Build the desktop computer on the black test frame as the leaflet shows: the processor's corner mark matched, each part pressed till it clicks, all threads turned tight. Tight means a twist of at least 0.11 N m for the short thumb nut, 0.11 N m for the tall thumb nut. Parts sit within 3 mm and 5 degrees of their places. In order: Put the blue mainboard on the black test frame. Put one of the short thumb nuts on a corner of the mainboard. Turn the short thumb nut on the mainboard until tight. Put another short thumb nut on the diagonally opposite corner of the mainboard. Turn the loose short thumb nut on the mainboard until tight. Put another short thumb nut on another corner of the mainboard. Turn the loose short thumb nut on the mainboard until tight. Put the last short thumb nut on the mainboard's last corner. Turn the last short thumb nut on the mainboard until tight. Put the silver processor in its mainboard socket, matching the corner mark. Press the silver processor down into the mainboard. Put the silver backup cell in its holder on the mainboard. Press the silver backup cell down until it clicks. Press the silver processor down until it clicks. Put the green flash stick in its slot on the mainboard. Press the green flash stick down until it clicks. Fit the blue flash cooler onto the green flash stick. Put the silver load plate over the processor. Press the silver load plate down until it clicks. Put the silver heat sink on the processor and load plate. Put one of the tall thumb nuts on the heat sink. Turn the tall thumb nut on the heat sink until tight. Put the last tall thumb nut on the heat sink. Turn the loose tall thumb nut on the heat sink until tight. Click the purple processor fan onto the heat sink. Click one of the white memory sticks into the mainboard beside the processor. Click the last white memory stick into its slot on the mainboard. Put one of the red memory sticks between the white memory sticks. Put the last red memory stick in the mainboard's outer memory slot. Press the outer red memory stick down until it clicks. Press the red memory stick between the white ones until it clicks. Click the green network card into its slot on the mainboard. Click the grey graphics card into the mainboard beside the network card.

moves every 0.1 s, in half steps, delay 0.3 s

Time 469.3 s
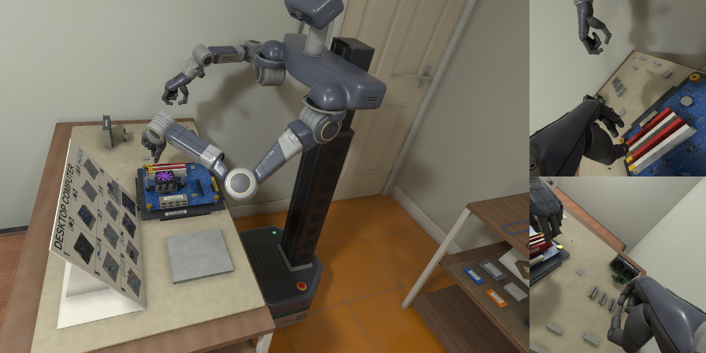C536 R427653573500600500406500466009t517530607i518565608m507543574r490541566l479539559e502606643 L424671501480598505530511405033t515484627i523418628m505454609r490460566l478461559e505645439

Lm500499495
hold
L503498498500496500500t500492501i500509501m500499498
L504498500502488499500t500489501i500517501
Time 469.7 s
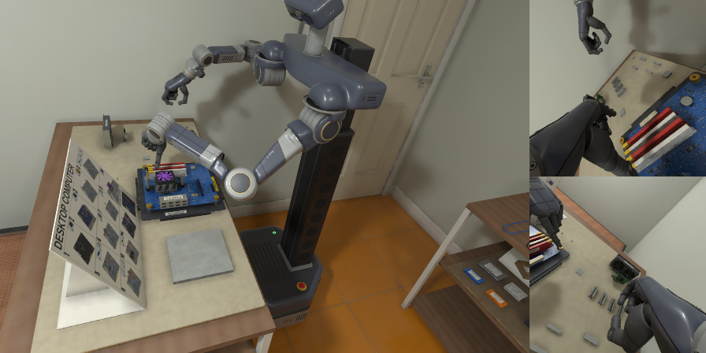C536 R427653573500600500406500466009t517530607i518565608m507543574r490541566l479539559e502606643 L424671501480598505530511405069t515511623i515396624m506458578r490460566l478461559e505645439

L508498502502474496500t500486501i500516501
L509496504502458496500t500488500i500506500
L511494503504446495500t500496500i500502500
L512494504505440492500t501486500i501517499m500500498r500500499l500500499
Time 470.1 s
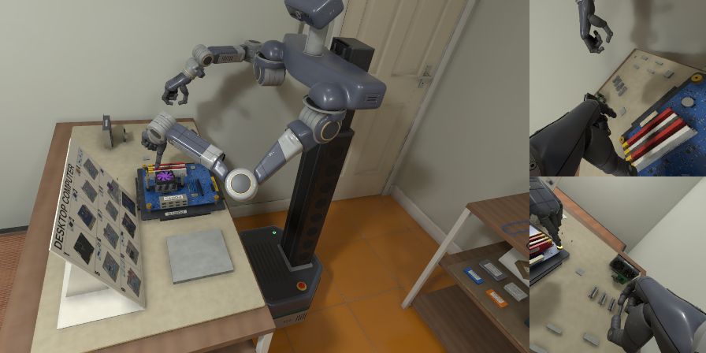C536 R427653573500600500406500466009t517530607i518565608m507543574r490541566l479539559e502606643 L425671501481598504537511408055t515503624i515408625m506456574r490460566l478461559e506646438

L513494506505438492500t500496500i500504500m500501500r500500501l501500500
L513496506505436492500t501482499i501516499m500500499r500500499l501500499
L512496504505436492500t500502500i500494501m500500501r500500501l500500501
L512494504506436494500
